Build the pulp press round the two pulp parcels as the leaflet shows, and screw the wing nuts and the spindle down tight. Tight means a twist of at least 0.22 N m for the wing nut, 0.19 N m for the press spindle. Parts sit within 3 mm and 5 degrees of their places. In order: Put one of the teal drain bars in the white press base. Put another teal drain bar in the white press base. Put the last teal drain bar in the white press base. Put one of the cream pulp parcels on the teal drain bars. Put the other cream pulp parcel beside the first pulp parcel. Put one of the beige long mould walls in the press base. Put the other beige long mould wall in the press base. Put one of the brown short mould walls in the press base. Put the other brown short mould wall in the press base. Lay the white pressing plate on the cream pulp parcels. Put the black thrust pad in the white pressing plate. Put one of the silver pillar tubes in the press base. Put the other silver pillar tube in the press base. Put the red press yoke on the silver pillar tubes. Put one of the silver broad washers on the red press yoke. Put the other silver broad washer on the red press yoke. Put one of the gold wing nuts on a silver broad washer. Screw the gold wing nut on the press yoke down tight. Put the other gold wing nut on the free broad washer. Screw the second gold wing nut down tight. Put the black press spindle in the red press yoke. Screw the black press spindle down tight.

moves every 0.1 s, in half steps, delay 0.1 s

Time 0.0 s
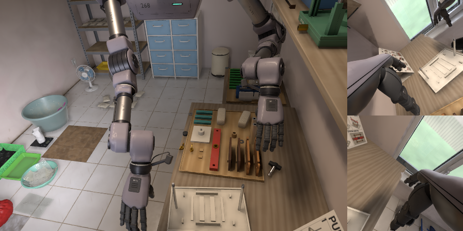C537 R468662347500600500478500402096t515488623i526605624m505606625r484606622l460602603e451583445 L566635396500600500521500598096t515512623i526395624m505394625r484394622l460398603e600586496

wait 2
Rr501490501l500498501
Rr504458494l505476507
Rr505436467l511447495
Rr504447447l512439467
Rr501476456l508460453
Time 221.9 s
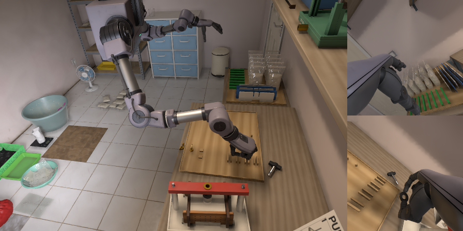C537 R559679412500600500598500483012t515527608i522563610m505544565r488542558l472539553e459639441 L558629634543590498410543504096t515512623i526395624m505394625r484394622l460398603e445625667

R471442396500512500500
R469450393500512500500
R468460389500512500500
R469478393500512500500
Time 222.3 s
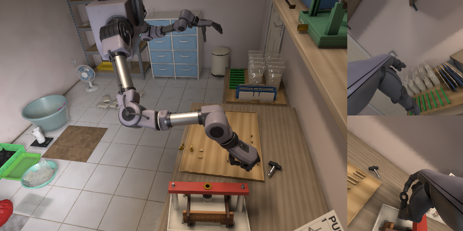C537 R553668389499600500597501474012t515527608i522563610m505544565r488542558l472539553e454627425 L558629634543590498410543504096t515512623i526395624m505394625r484394622l460398603e445625667

R470494400500512500500
R478504425498508500500
R488508453498504500500
R494506477
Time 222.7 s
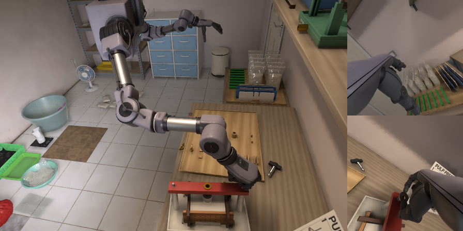C537 R548667370500600501595501468012t515527608i522563610m505544565r488542558l472539553e455619419 L558629634543590498410543504096t515512623i526395624m505394625r484394622l460398603e445625667

R498504489500502500500
R499502496
R500502498t501503499i499495497l500500499
hold
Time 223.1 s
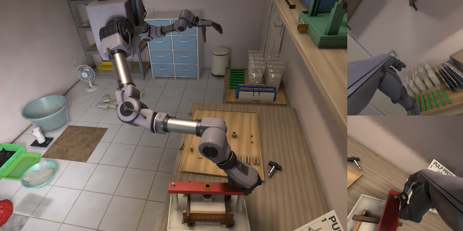C537 R548667368500600501594501467012t515527608i522563610m505544565r488542558l472539553e456618419 L558629634543590498410543504096t515512623i526395624m505394625r484394622l460398603e445625667

hold
hold
R500500500
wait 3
R503502507500500502500
R508504515501500504500
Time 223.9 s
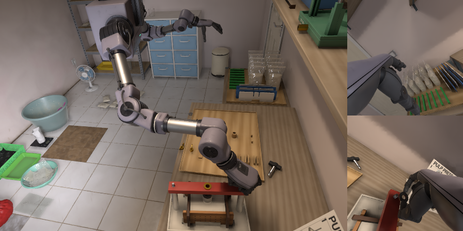C537 R548668368500600501594501467012t516526609i522563609m505544565r488542558l472539552e457618419 L558629634543590498410543504096t515512623i526395624m505394625r484394622l460398603e445625667

R509506518
R508508514502500502500
R503508507
R502510502
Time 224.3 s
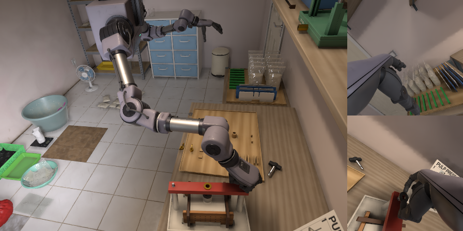C537 R549669371497600501594503466012t516526609i522563609m505544565r488542558l472539552e458620421 L558629634543590498410543504096t515512623i526395624m505394625r484394622l460398603e445625667

R500512500
R500512500
R500508500
hold
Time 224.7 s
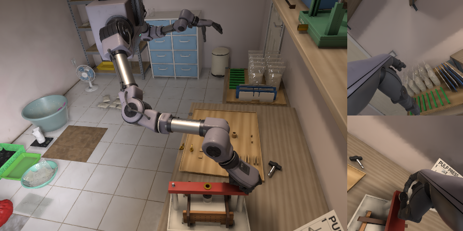C537 R549671371497600502594503467012t516526609i522563609m505544565r488542558l472539552e459621422 L558629634543590498410543504096t515512623i526395624m505394625r484394622l460398603e445625667

R500500500
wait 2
R500506500
R500514500t500503499i500497499
Rt500501500i500499500
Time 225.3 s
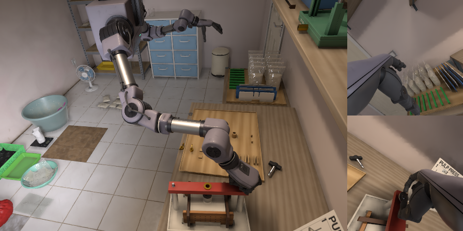C537 R549672371497600502594503467012t516526609i522563609m505544565r488542558l472539552e459621422 L558629634543590498410543504096t515512623i526395624m505394625r484394622l460398603e445625667

R500504500t500499500i500501500
hold
Rt500498500i500502500
Rt500497500i501505500m500499504r500499503l500499503
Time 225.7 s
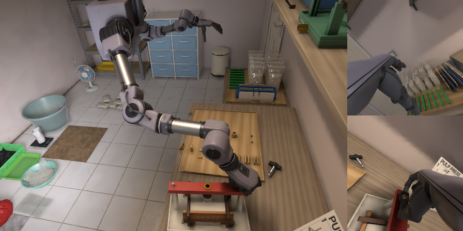C537 R549673371497600502594503466013t516526609i522563609m505544565r488542558l472539552e460622423 L558629634543590498410543504096t515512623i526395624m505394625r484394622l460398603e445625667

Rt500495500i501507500m500500506r500499505l500499505
Rt500497500m500500506r500498506
Rm500500505r500499505l500499504
Rm500500504l500499503
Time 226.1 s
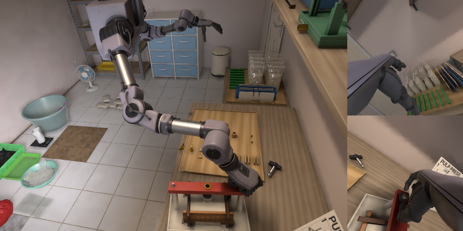C537 R549673371497600502594503466021t516521608i523570609m505544570r489541562l473538556e460622423 L558629634543590498410543504096t515512623i526395624m505394625r484394622l460398603e445625667

Rr500500502
hold
Rl500500501
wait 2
R498484510500498500500i500501501
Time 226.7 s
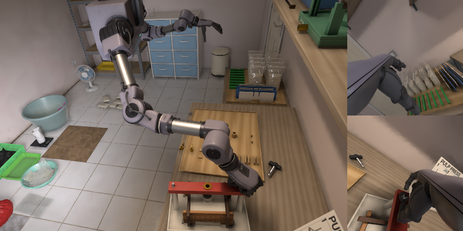C537 R549674371497600502594503467021t516521609i523571609m505544574r489540566l473537559e460622423 L558629634543590498410543504096t515512623i526395624m505394625r484394622l460398603e445625667

R498472524500492500500
R497486556500478500500
R493510588500466498500
R491526612502458498500
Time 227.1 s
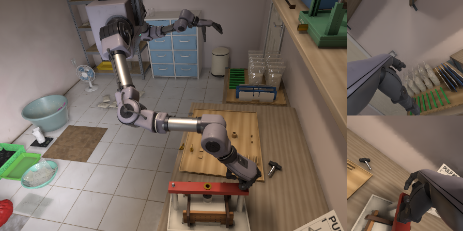C537 R549670379497600501597503477022t516521609i523572610m505544574r489540566l473537560e455621421 L558629634543590498410543504096t515512623i526395624m505394625r484394622l460398603e445625667

R490530618502456500500
R492530618502456500500
R492530620502454500500
R490530618502454498500
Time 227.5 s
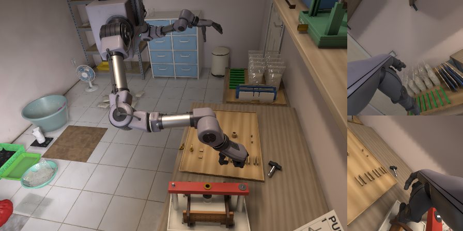C537 R546677404497600500600503508022t516521609i523572610m505544574r489540566l473537560e446626422 L558629634543590498410543504096t515512623i526395624m505394625r484394622l460398603e445625667

R492530620502454498500
R492530620502454500500
R492530620502456500500
R492530620502456500500
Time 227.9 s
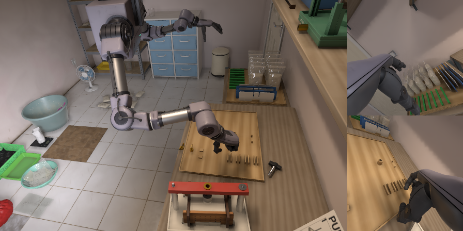C537 R544683429498600499591502541022t516521609i523572610m505544574r489540566l473537560e444634430 L558629634543590498410543504096t515512623i526395624m505394625r484394622l460398603e445625667

R492530618502456500500
R492528618502454500500
R492530620502454500500
R492530620502454500500
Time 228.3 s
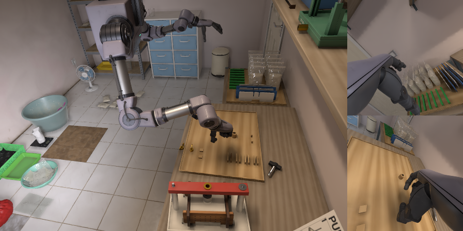C537 R542689454499600499573502568022t516521609i523572610m505544574r489540566l473537560e446645445 L558629634543590498410543504096t515512623i526395624m505394625r484394622l460398603e445625667

R492530620502454500500
R492528618500456500500
R493528614500458500500
R491526610500460500500
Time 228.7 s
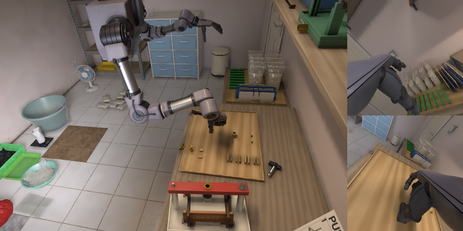C537 R539695480499600499547501588022t516521609i523572610m505544574r489540566l473537560e451653467 L558629634543590498410543504096t515512623i526395624m505394625r484394622l460398603e445625667

R493524600502462500500
R495518578500470500500
R496512550500480500500
R498506526
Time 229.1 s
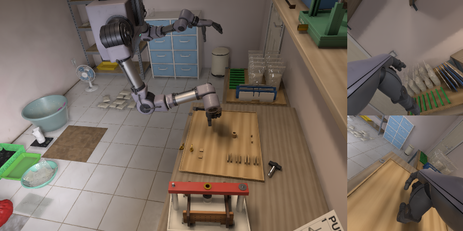C537 R538700499500600499524501597022t516521609i523572610m505544574r489540566l473537560e456655487 L558629634543590498410543504096t515512623i526395624m505394625r484394622l460398603e445625667

hold
R500500500500500500500
hold
R500500500 B499500500
B495507500
